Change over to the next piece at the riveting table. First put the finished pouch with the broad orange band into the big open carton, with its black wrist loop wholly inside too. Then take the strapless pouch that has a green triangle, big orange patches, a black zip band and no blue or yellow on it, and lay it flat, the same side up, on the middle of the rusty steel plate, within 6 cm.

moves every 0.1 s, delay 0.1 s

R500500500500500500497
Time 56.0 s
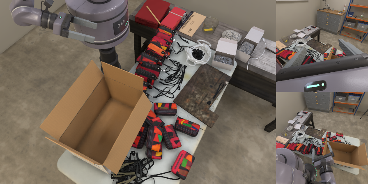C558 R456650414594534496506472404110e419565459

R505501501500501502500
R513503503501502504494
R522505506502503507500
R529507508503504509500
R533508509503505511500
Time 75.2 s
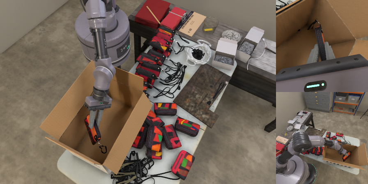C558 R446731341474577442425446461020e457626440

R498534496498498501500
R499533496499497501500
R500533495499497501500
R499532493498497501500
R500532492497496501500
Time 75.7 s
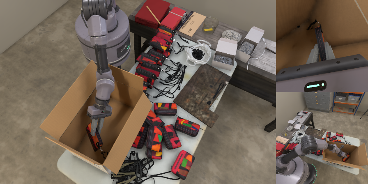C558 R445749338475575439428443459020e457637432

R503531489497496500500
R506529486497496500500
R507525488497497500500
R506521493498498500500
R504518497
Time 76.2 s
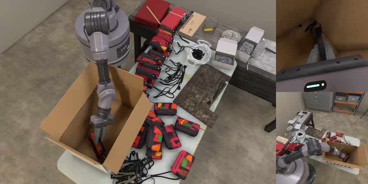C558 R447763333478573435431441458020e457651426

R502515499499499500540
R500510500499500500540
R500503500500500499540
R500500500500500500540
R500500500500500500540
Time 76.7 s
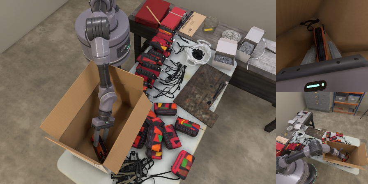C558 R447767332479572434431441458052e457655425

R501501500500500500540
R500500500500500500540
R500500500500500500540
R500500500500500500526
hold
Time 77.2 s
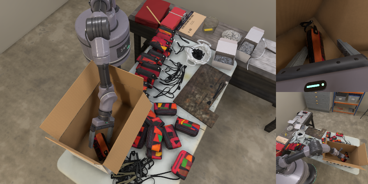C558 R447768332478572434431441458100e457655425

hold
hold
hold
hold
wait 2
R502490506
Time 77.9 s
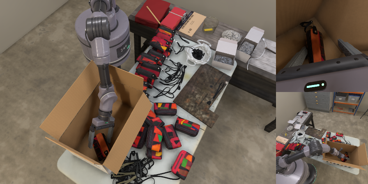C558 R447768332478572434431441458105e457655425

R504478511500500499500
R503465509500501497500
R501456504500502495500
R503450502499503494500
R507447503498504494497
